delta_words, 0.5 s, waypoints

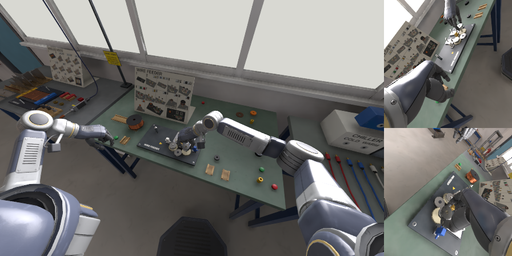R -31 572 370, 0 100 1, -97 0 22, 19, tips 15 24 124, 16 71 125, 6 45 63, -10 43 56, -22 42 51. L -399 507 331, 0 100 0, -84 0 -54, 11, tips 14 -28 124, 15 -66 125, 6 -43 74, -10 -40 66, -21 -40 59. Base. Head 6 49. Camera 639, 0 75 66, 100 0 0

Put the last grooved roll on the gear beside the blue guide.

R right 2 down 2 close 15t502521494i502479494m500500500r500499501l501500501 L right 0 open 1t500500500i500500500m500500500r500500499l500500500 B499500500 E500500
